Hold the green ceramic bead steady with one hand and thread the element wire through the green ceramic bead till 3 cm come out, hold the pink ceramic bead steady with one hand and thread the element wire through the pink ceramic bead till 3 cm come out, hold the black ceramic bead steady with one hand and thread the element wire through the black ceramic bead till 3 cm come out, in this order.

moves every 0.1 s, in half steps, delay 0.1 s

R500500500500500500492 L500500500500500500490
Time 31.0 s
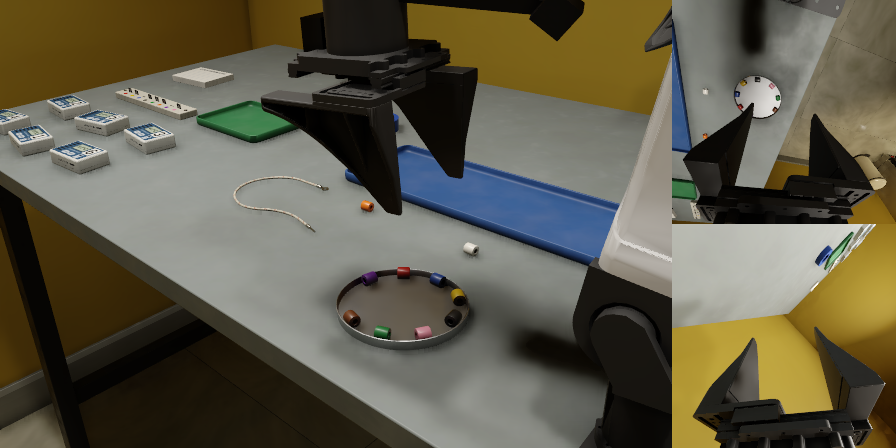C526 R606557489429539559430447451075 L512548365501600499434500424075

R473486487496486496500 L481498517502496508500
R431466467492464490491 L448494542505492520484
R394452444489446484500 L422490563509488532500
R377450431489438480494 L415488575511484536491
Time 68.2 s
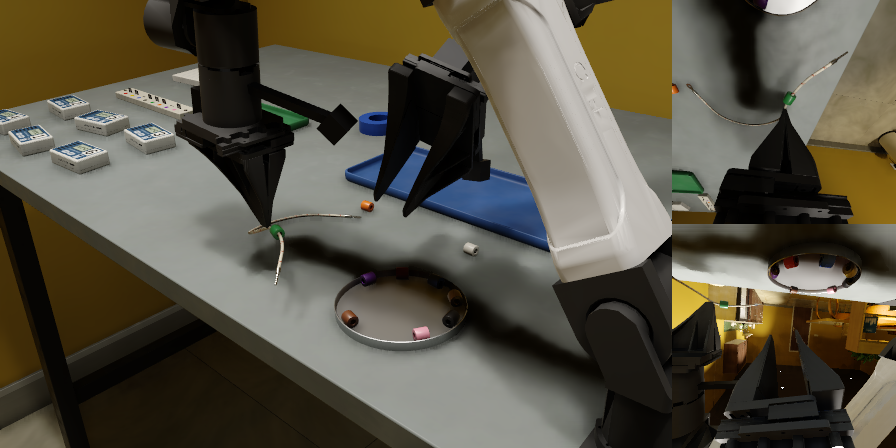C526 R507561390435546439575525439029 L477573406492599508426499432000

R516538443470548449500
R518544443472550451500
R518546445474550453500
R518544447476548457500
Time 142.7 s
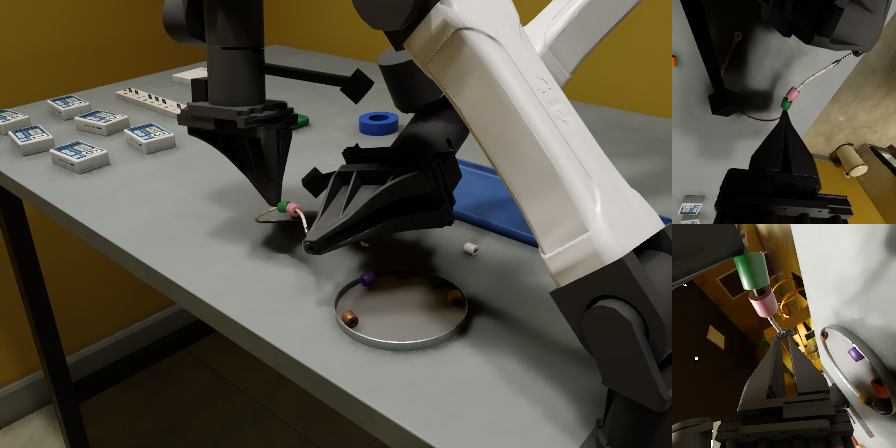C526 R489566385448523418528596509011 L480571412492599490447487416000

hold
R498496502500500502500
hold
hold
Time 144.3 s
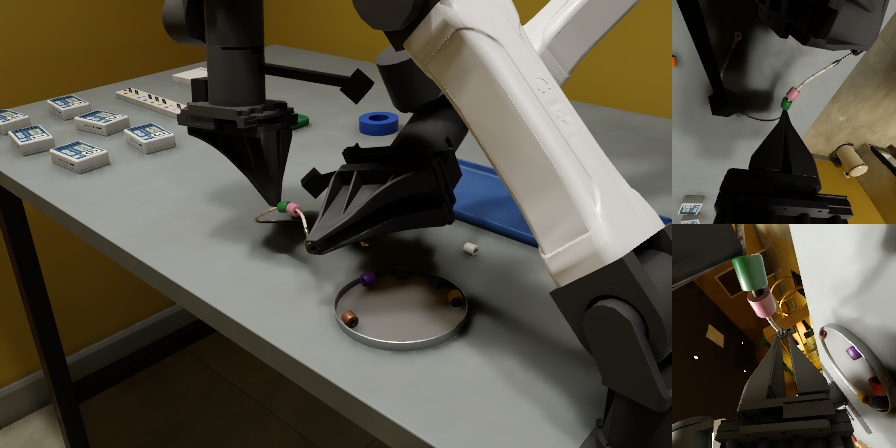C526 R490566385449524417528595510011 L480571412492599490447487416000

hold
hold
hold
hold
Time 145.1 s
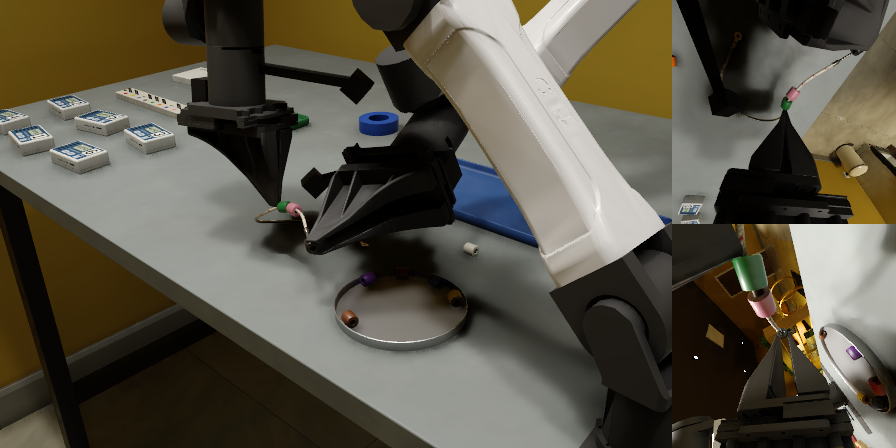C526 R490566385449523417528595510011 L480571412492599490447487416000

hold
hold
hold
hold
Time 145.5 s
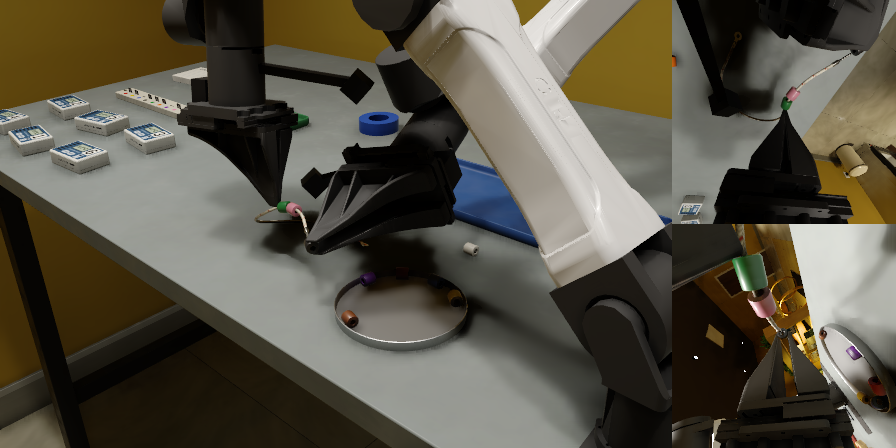C526 R490566385449523417528595510011 L480571412492599490447487416000

hold
hold
hold
hold
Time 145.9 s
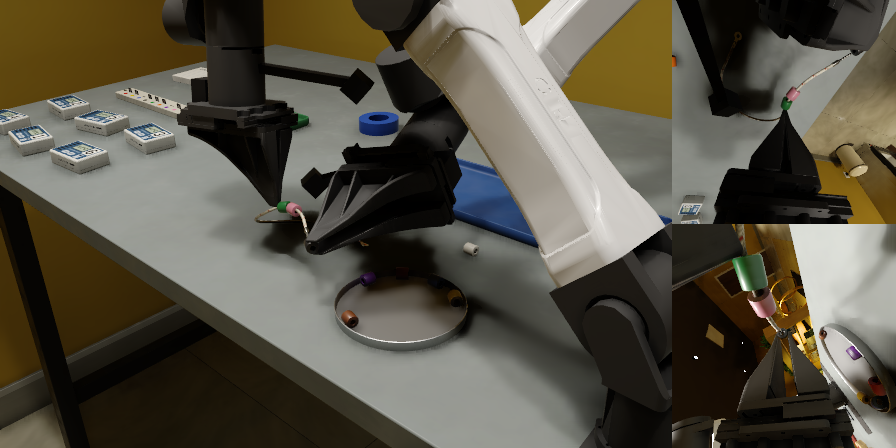C526 R490566385449523417528595510011 L480571412492599490447487416000

hold
hold
hold
hold
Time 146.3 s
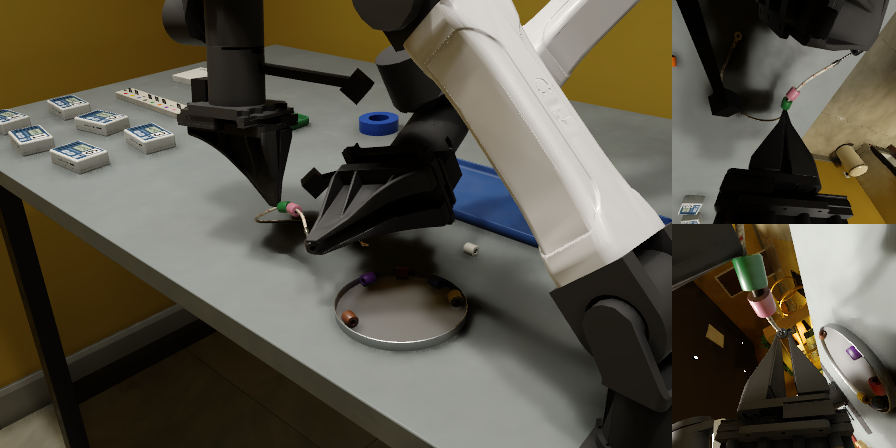C526 R490566385449523417528595510011 L480571412492599490447487416000

hold
hold
hold
hold
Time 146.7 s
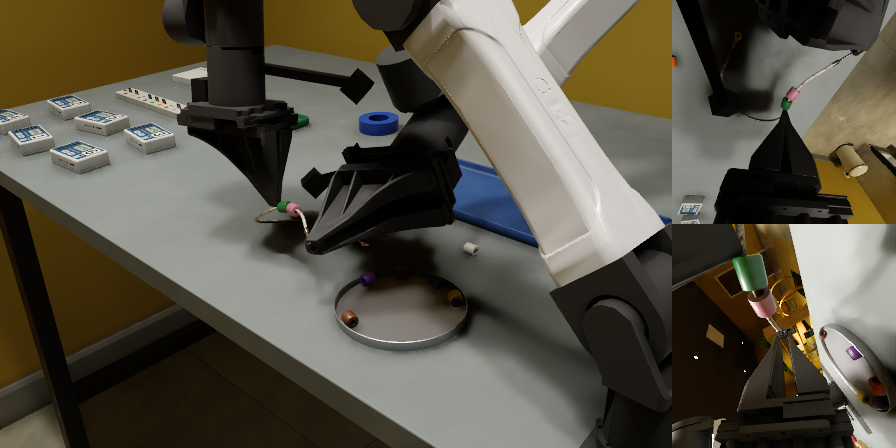C526 R490566385449523417528595510011 L480571412492599490447487416000

hold
hold
hold
hold
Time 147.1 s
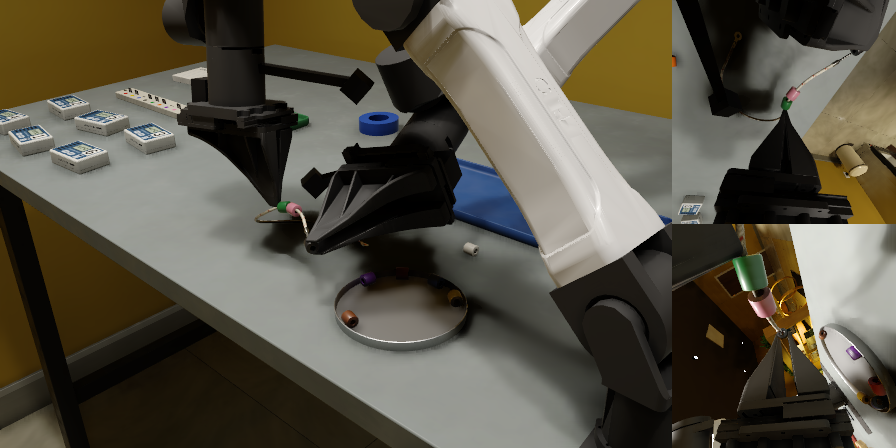C526 R490566385449523417528595510011 L480571412492599490447487416000

hold
hold
hold
hold
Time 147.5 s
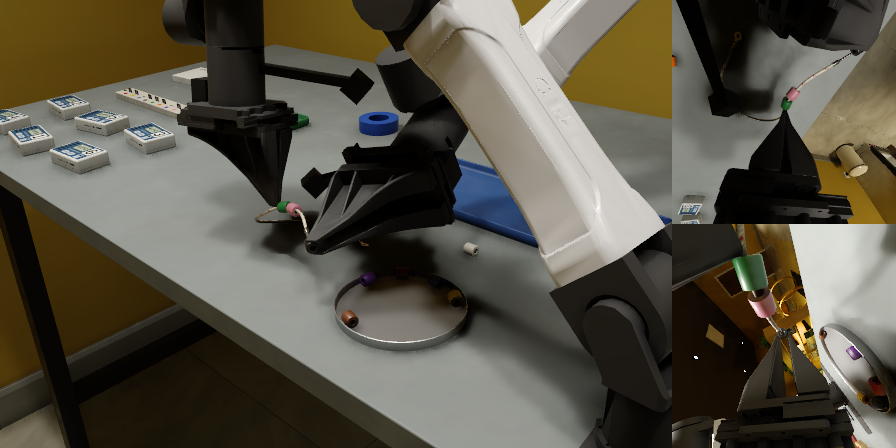C526 R490566385449523417528595510011 L480571412492599490447487416000

hold
hold
hold
R500498498
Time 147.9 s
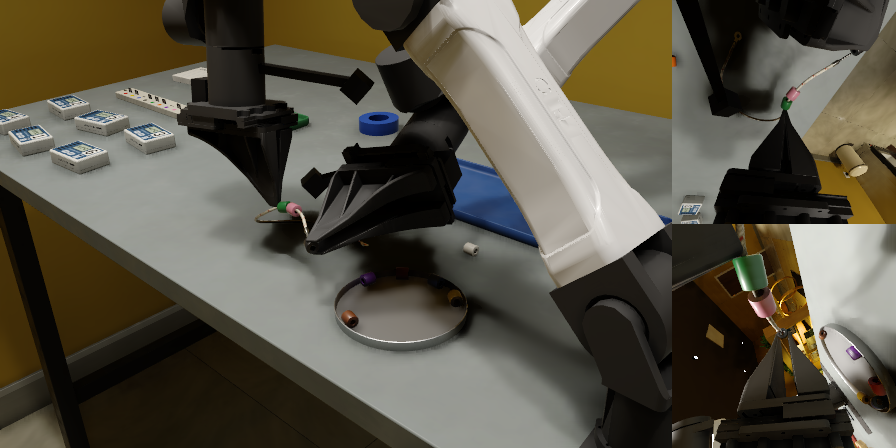C526 R490566385449523417528595510011 L480571412492599490447487416000

R500500498500502500500
R496498508
R495500514498502498500
R496500510
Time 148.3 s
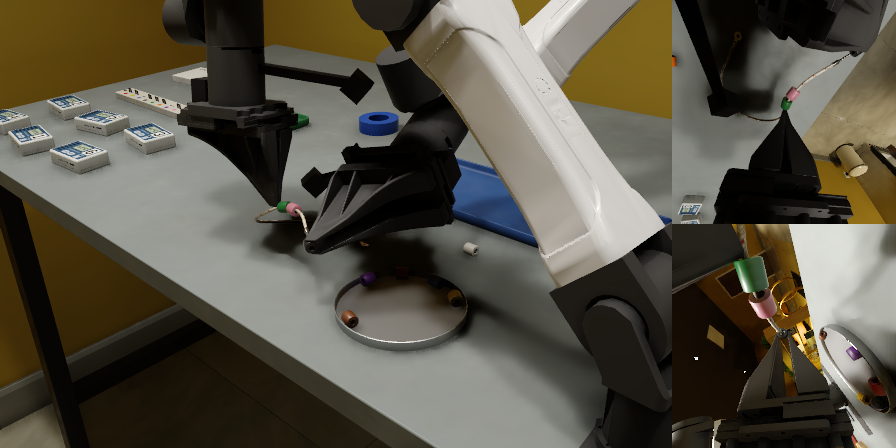C526 R489566386449524417528595509011 L480571412492599490447487416000

R496498512
R497496514498500500500
R495498514
R496500512
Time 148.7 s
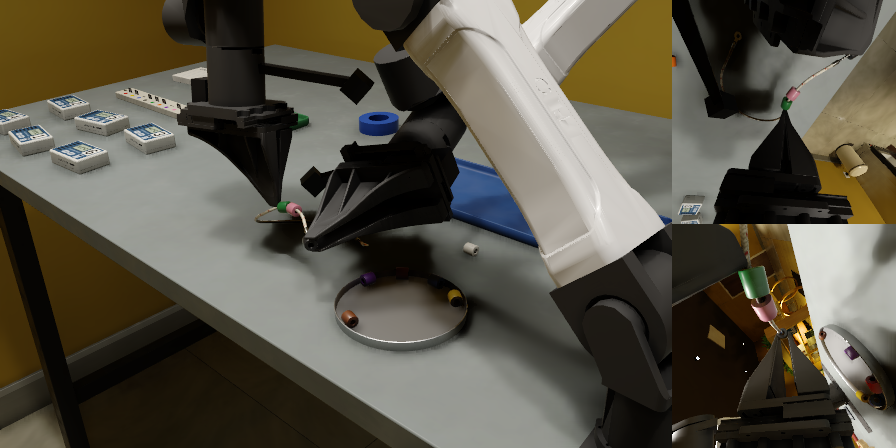C526 R489566387449523417529595509011 L480571412492599490447487416000

hold
hold
hold
hold
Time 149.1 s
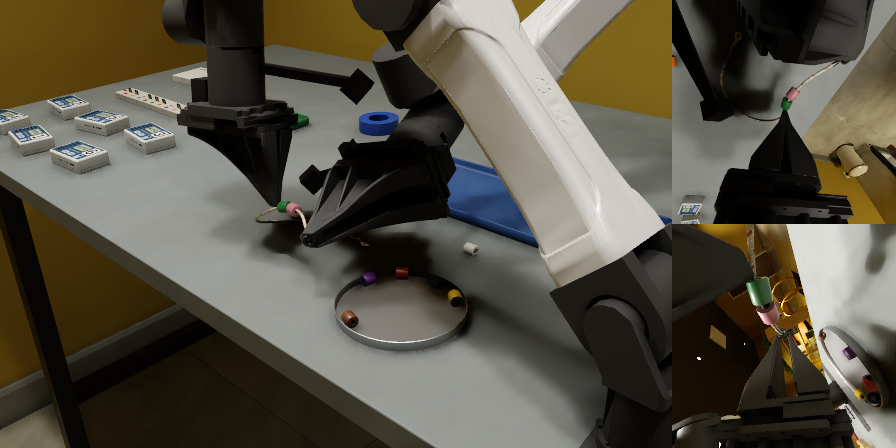C526 R489566388449523417529595508011 L480571412492599490447487416000

hold
hold
hold
hold
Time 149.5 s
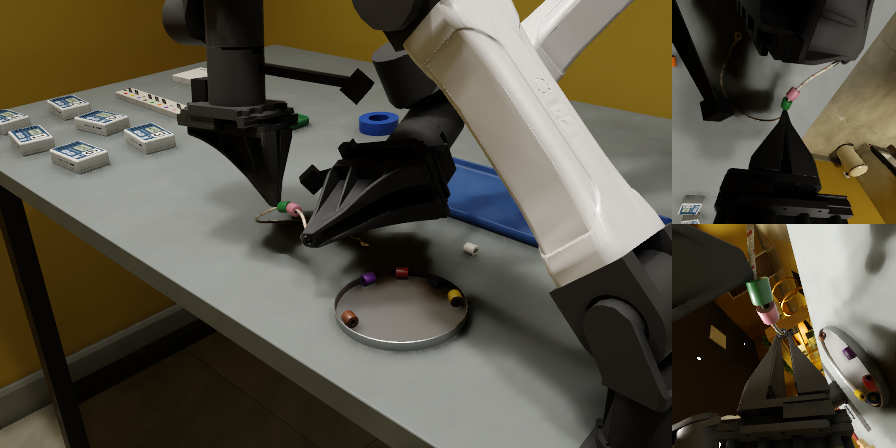C526 R489566388449523417529595508011 L480571412492599490447487416000

hold
hold
hold
hold
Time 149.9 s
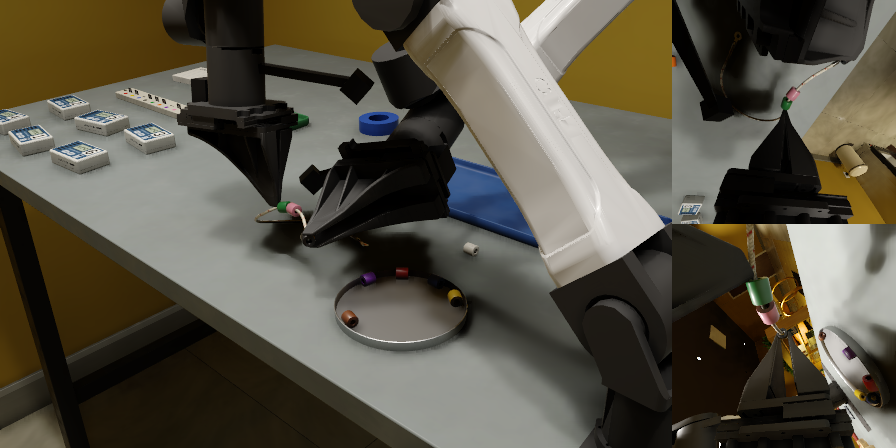C526 R489566388449523417529595508011 L480571412492599490447487416000

hold
hold
hold
hold
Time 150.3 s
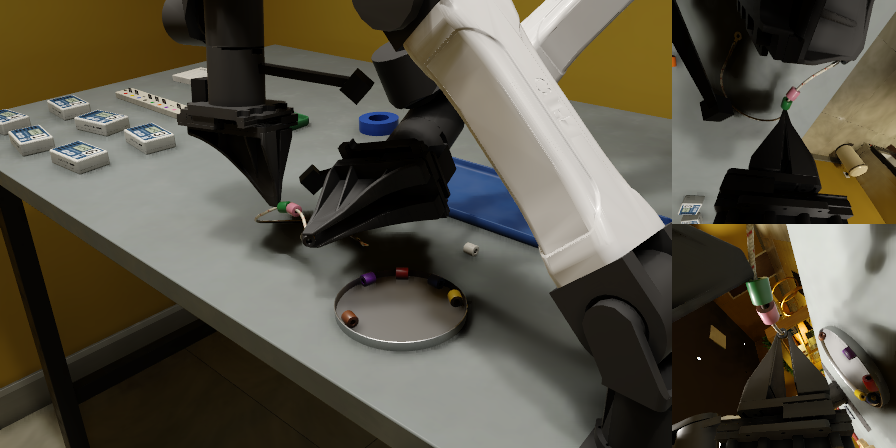C526 R489566388449523417529595508011 L480571412492599490447487416000

hold
hold
hold
hold
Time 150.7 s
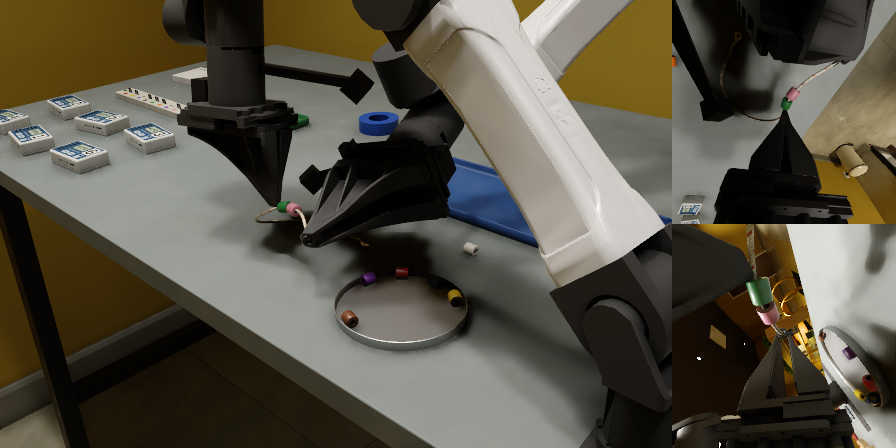C526 R489566388449523417529595508011 L480571412492599490447487416000

hold
hold
hold
hold
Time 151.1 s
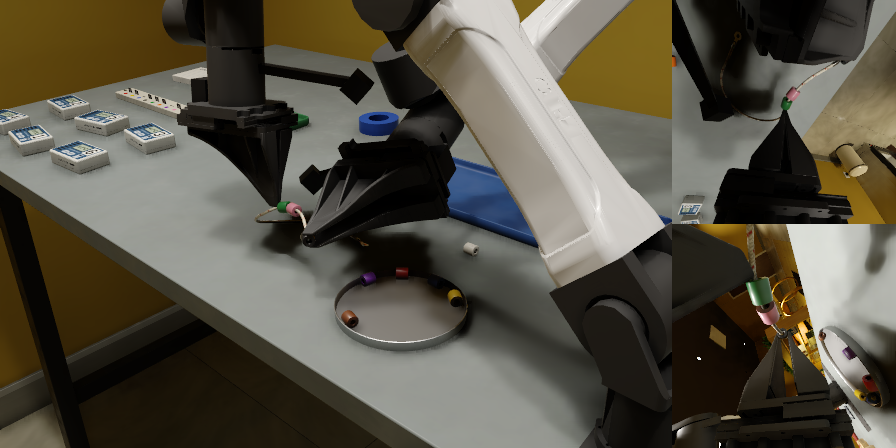C526 R489566388449523417529595508011 L480571412492599490447487416000

hold
hold
hold
hold
